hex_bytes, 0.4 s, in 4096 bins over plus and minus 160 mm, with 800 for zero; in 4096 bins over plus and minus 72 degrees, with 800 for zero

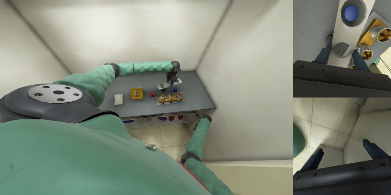R 568 1100 350, 0 100 0, 78 0 62, 110. L 229 732 666, 0 100 1, 38 1 -92, 59. Base. Head 34 55. Camera 1677, 0 83 56, 100 0 0

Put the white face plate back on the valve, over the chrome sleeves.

800800800800800800000712BF77E18027FD9108DD800800800800800
